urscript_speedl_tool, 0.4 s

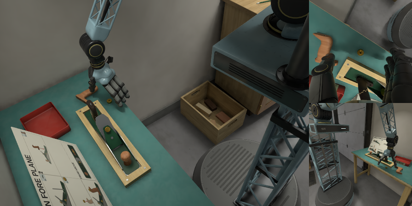R -296 860 839, -1 100 1, 90 1 -44, 152, tips 0 -89 177, 30 92 178, 0 89 178, -30 90 179. Base. Camera 923, -6 75 66, 100 8 0

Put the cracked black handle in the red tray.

speedl(in_tool([0.007, 0.009, -0.012, 0.05, 0.07, 0.24]), a=5)
rq_move(15)
set_thumb([0.000, 0.026, -0.002])
set_index([0.000, -0.026, 0.001])
set_middle([0.000, -0.025, 0.002])
set_ring([0.000, -0.026, 0.000])
set_base([0.000, 0.000, 0.000])
